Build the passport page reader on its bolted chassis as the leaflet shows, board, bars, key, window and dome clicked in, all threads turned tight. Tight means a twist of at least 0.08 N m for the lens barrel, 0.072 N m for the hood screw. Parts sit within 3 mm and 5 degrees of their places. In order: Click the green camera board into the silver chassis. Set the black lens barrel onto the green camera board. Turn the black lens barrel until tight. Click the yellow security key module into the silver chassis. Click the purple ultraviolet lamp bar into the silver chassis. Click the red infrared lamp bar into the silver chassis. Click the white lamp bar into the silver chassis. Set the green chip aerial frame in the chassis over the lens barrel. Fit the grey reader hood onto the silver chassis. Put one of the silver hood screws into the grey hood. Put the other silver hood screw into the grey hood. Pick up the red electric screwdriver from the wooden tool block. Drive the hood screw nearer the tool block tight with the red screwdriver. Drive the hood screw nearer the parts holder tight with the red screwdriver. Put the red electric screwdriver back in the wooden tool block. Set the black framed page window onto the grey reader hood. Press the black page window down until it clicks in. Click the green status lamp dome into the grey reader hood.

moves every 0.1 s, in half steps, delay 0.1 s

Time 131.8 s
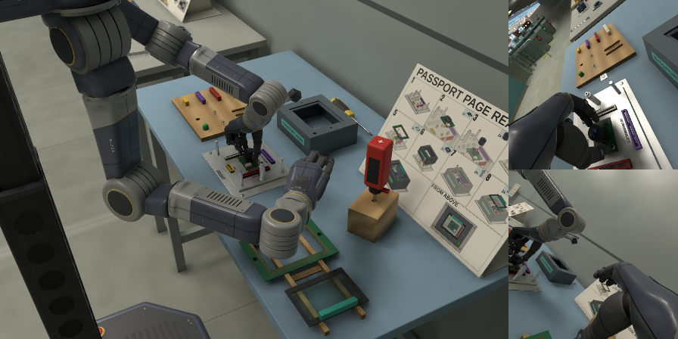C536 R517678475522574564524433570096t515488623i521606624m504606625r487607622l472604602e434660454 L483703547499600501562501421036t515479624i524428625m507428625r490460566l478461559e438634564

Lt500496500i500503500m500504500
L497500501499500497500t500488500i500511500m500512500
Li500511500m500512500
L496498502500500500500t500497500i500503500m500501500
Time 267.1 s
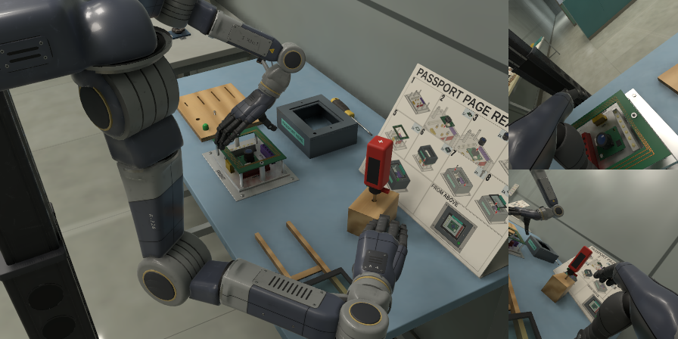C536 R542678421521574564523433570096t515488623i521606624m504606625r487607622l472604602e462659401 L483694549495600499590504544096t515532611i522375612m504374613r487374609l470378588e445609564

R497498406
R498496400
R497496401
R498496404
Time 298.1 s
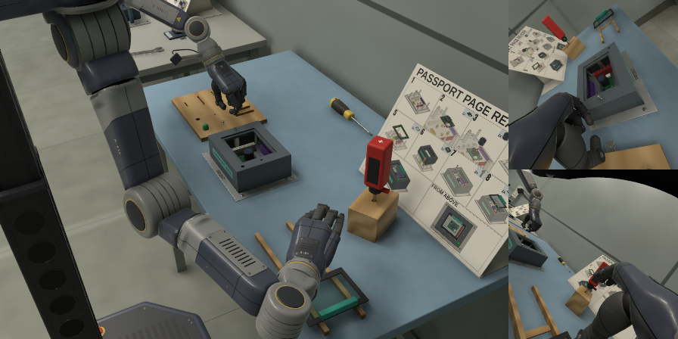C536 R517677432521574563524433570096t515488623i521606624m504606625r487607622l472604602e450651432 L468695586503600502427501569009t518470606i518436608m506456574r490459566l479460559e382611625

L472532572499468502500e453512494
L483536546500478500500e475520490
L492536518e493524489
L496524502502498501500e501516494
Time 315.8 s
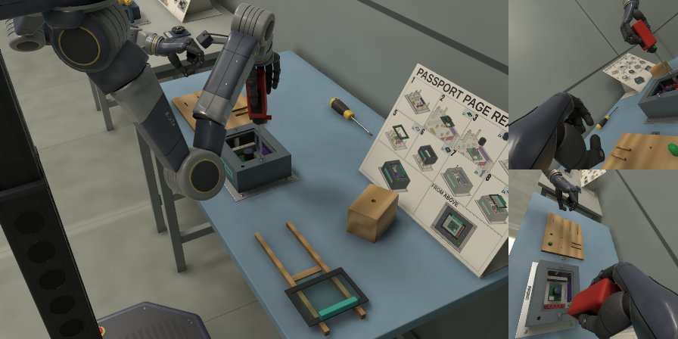C536 R491652529500600499506501600036t516520624i521571626m504571626r488566622l472565609e464651454 L448678615564574479430567523007t518469606i518437608m506457574r490459566l479461560e339633593

hold
R499502497
R501506498499500502500
R501506498
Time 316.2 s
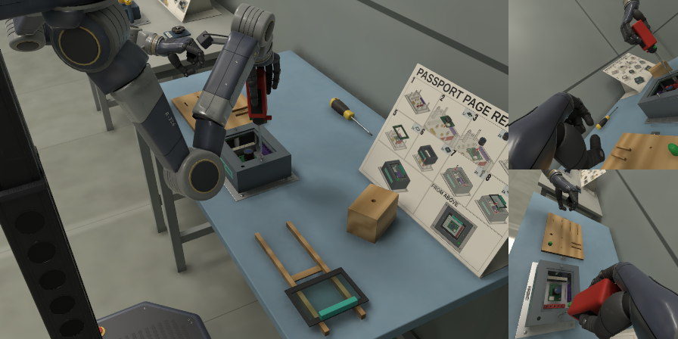C536 R491653529500600499506501600036t516520624i521571626m504571626r488566622l472565609e463651454 L447678615564574479430567523007t518469606i518437608m506457574r490459566l479461560e339633593

R499506497
R498506496
R497506498
R498506499
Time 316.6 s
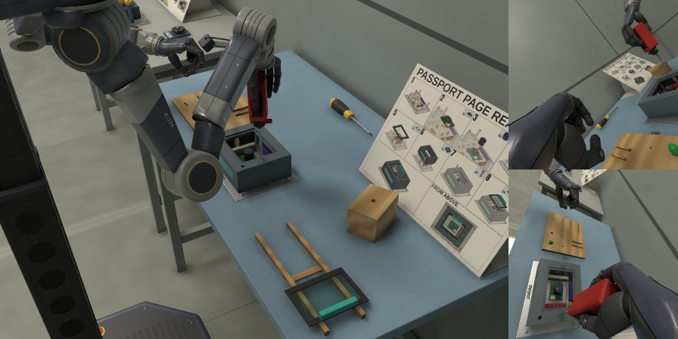C536 R491655529499600498506502600036t515520624i521571626m504571626r488566622l472565609e462652454 L448678615564574479429567523007t518469606i518437608m506457574r490459566l479461560e339633593

R499508497
R499508497
R499496497
R499496497
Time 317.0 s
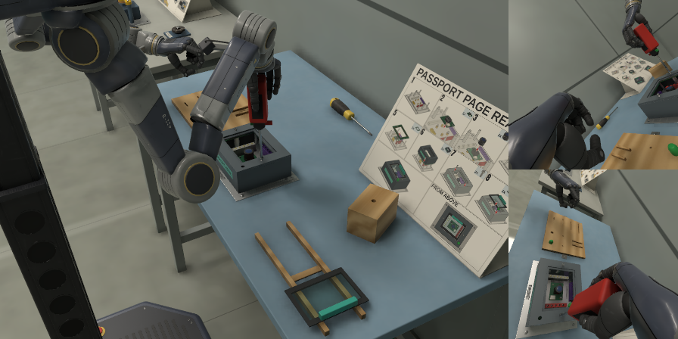C536 R491656529500600499506501600036t515520624i521570626m504571626r488567622l472565609e461652454 L447678615564574479430567523007t518469606i518437608m506457574r490459566l479461560e339633593

hold
hold
hold
hold
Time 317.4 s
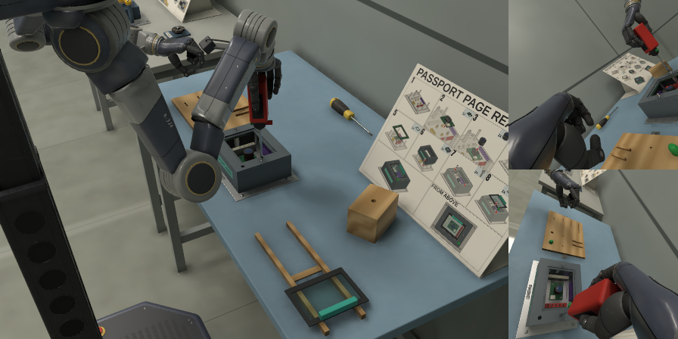C536 R491656529499600498506502600036t515520624i521570626m504571626r488567622l472565609e461652454 L448678615564574479430567523007t518469606i518437608m506457574r490459566l479461560e339633593

R498500496
R498504496
R499506497
R499508497
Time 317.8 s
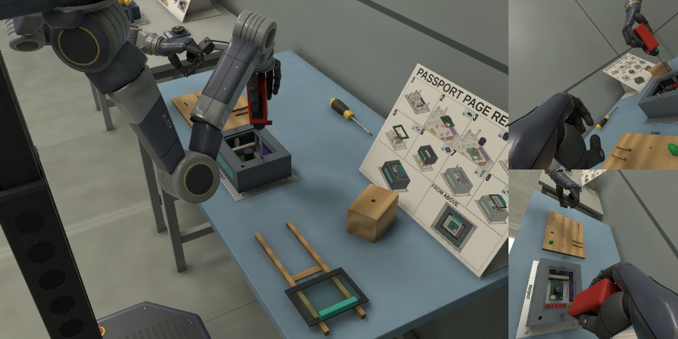C536 R491656529500600499506501600036t515520624i521570626m504571626r488567622l472565609e461652454 L447678615564574479430567523007t518469606i518437608m506457574r490459566l479461560e339633593

hold
R499510497
hold
R499510497
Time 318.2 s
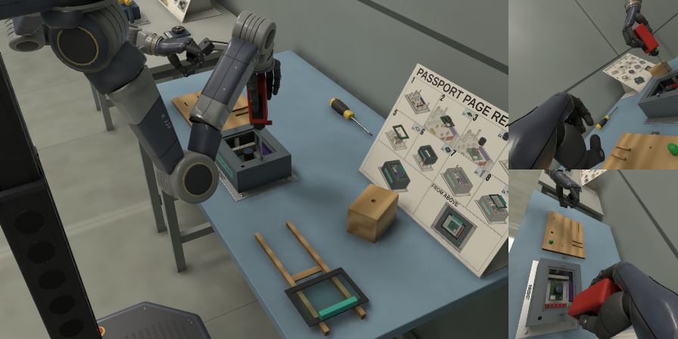C536 R491656529500600499506501600036t515520624i521570626m504571626r488567622l472565609e461652454 L447678615564574479430567523007t518469606i518437608m506457574r490459566l479461560e339633593

hold
hold
hold
R499510497
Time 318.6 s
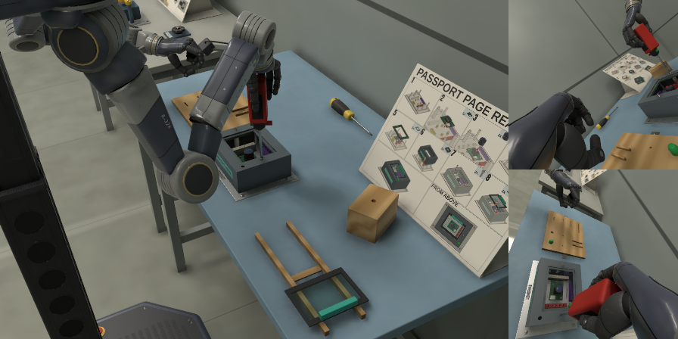C536 R491656530500600499506501600036t515520624i521570626m504571626r488567622l472565609e461653454 L447678615564574479430567523007t518469606i518437608m506457574r490459566l479461560e339633593

hold
hold
Rt503539486
hold
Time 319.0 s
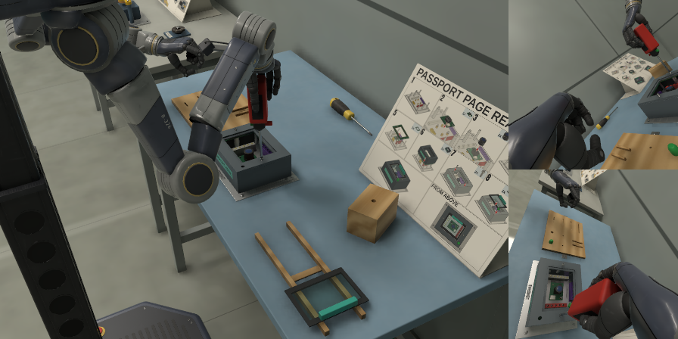C536 R491656530500600499506501600036t515520624i521570626m504571626r488567622l472565609e461653454 L447678615564574479430567523007t518469606i518437608m506457574r490459566l479461560e339633593

hold
R498510496
hold
hold
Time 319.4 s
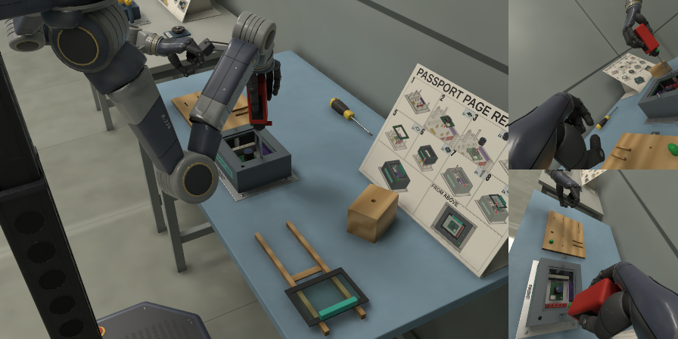C536 R491657530500600499506501600036t515520624i521570626m504571626r488566622l472565609e460653454 L447678615564574479430567523007t518469606i518437608m506457574r490459566l479461560e339633593

hold
R500510496
hold
R499510497
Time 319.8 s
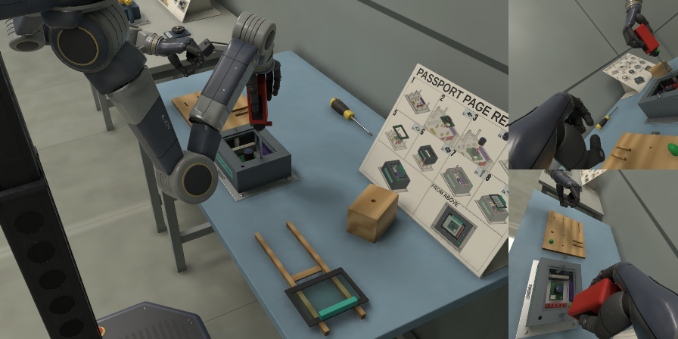C536 R491657529500600499506501600036t515520624i521570626m504571626r488566622l472565609e460653454 L447678615564574479430567523007t518469606i518437608m506457574r490459566l479461560e339633593

hold
hold
hold
R499510497
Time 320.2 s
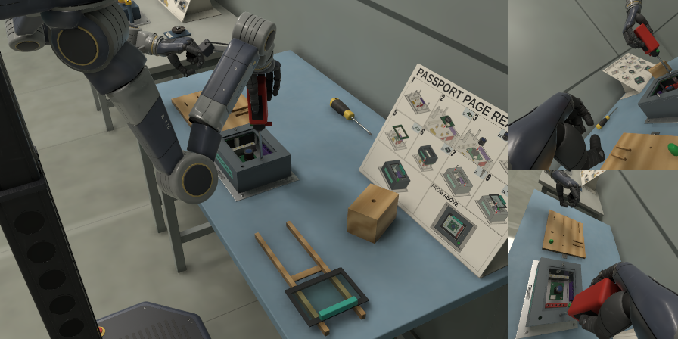C536 R491657530500600499506501600036t515520624i521570626m504571626r488566622l472565609e460653454 L447678615564574479430567523007t518469606i518437608m506457574r490459566l479461560e339633593

hold
hold
R499510497
hold
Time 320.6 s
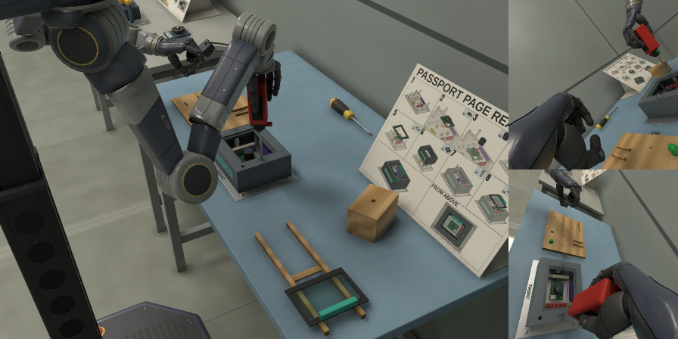C536 R491657530500600499506501600036t515520624i521570626m504571626r488566622l472565609e460653454 L447678615564574479430567523007t518469606i518437608m506457574r490459566l479461560e339633593

R498512496
hold
R503510495t511540486i499480493m499484495
Rt522540487i498484495
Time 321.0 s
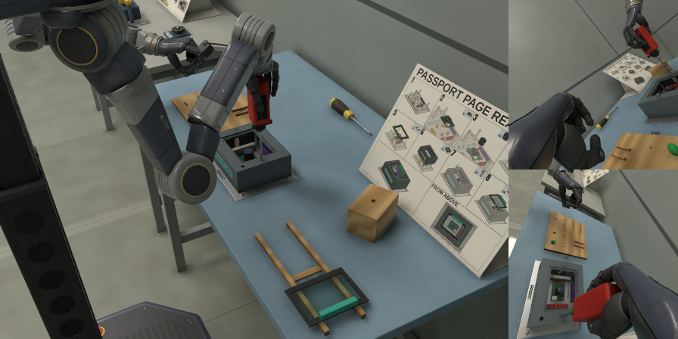C536 R490657530500600499504501600034t500520622i522565625m506573626r488567622l472565609e460653454 L447678615564574479430567523007t518469606i518437608m506457574r490459566l479461560e339633593

R507510495498506499500t524540486i498484494m498483494
Rt526541486
hold
R505512496t528541485
hold
